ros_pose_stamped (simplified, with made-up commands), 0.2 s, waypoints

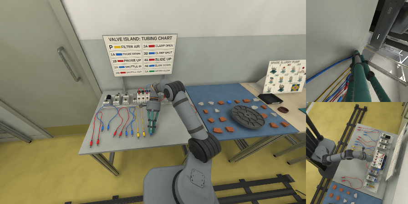R 379 143 20, -80 15 -58, -45 -79 41, 14. Base. Head -5 44. Camera 22 162 634, 72 -6 -69, -9 -100 0
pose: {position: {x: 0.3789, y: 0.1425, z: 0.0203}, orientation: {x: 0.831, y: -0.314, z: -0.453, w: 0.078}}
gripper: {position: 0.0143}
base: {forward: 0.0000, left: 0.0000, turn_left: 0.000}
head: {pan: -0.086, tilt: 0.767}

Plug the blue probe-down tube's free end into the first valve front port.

pose: {position: {x: 0.3789, y: 0.1425, z: 0.0443}, orientation: {x: 0.837, y: -0.312, z: -0.441, w: 0.079}}
gripper: {position: 0.0000}
